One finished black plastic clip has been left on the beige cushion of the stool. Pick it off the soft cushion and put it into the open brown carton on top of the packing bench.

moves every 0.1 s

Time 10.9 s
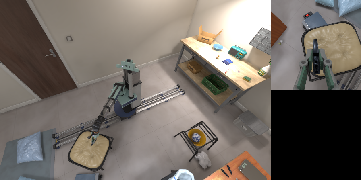C552 R381869348472581449412500548014e402831401

R526436477500496500500
R526436477500496500500
R527436476499496500500
R527437476499496500500
R528438476499496500500
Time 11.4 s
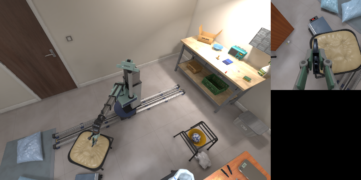C552 R391843338475581447410500543014e409808392

R529438476
R528438475500497500500
R529438475500496500500
R529438474500496500500
R530438474499496500500
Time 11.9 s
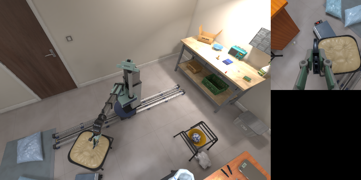C552 R401821329477581446408500539014e418786382

R530439474499496500500
R530439474499496500500
R530439473499496500500
R531440473
R530441474500497500500
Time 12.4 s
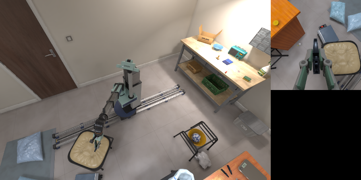C552 R415794317480580444406500534014e427763372

R528446476500497500500
R524453479500497501500
R518465484
R511480490499498500500
hold
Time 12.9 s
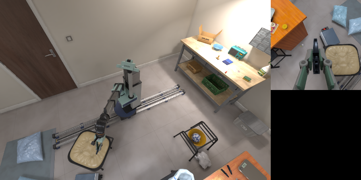C552 R423778310481580443405500531014e434747363

R501497499
R500499500500500500500
hold
hold
B497500504
B492501511
